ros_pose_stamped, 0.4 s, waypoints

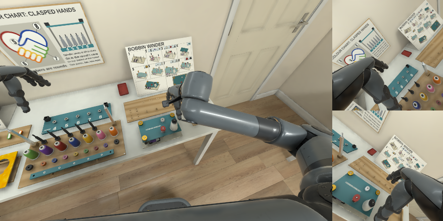R 486 -74 207, 0 -1 -100, 98 22 -1, 96, tips 17 -10 123, 29 102 125, 6 103 125, -13 40 67. L 480 400 324, 0 1 -100, -100 -1 0, 96, tips 17 13 122, 29 -106 123, 6 -107 125, -18 -107 121. Base. Head -5 52. Camera 125 -6 646, 61 -5 -79, -9 -100 0
right_pose: {position: {x: 0.4862, y: -0.0742, z: 0.2066}, orientation: {x: 0.626, y: 0.780, z: -0.004, w: 0.000}}
right_gripper: {position: 0.0960}
right_thumb: {thumb_x: 0.0169, thumb_y: -0.0099, thumb_z: 0.1228}
right_index: {index_x: 0.0286, index_y: 0.1020, index_z: 0.1247}
right_middle: {middle_x: 0.0056, middle_y: 0.1034, middle_z: 0.1246}
right_ring: {ring_x: -0.0131, ring_y: 0.0400, ring_z: 0.0672}
left_pose: {position: {x: 0.4796, y: 0.3998, z: 0.3240}, orientation: {x: -0.709, y: 0.705, z: 0.003, w: 0.002}}
left_gripper: {position: 0.0960}
left_thumb: {thumb_x: 0.0169, thumb_y: 0.0126, thumb_z: 0.1220}
left_index: {index_x: 0.0291, index_y: -0.1060, index_z: 0.1235}
left_middle: {middle_x: 0.0056, middle_y: -0.1069, middle_z: 0.1246}
left_ring: {ring_x: -0.0180, ring_y: -0.1070, ring_z: 0.1210}
base: {forward: 0.0000, left: 0.0000, turn_left: 0.000}
head: {pan: -0.086, tilt: 0.906}

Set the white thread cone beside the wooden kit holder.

right_pose: {position: {x: 0.4765, y: -0.0746, z: 0.1330}, orientation: {x: 0.623, y: 0.782, z: -0.004, w: -0.002}}
right_gripper: {position: 0.0612}
right_thumb: {thumb_x: 0.0170, thumb_y: 0.0074, thumb_z: 0.1241}
right_index: {index_x: 0.0269, index_y: 0.0828, index_z: 0.1248}
right_middle: {middle_x: 0.0056, middle_y: 0.0830, middle_z: 0.1246}
right_ring: {ring_x: -0.0130, ring_y: 0.0400, ring_z: 0.0670}
left_pose: {position: {x: 0.4796, y: 0.3997, z: 0.3241}, orientation: {x: -0.707, y: 0.707, z: 0.000, w: 0.000}}
base: {forward: -0.0003, left: 0.0000, turn_left: -0.001}
head: {pan: -0.088, tilt: 0.905}
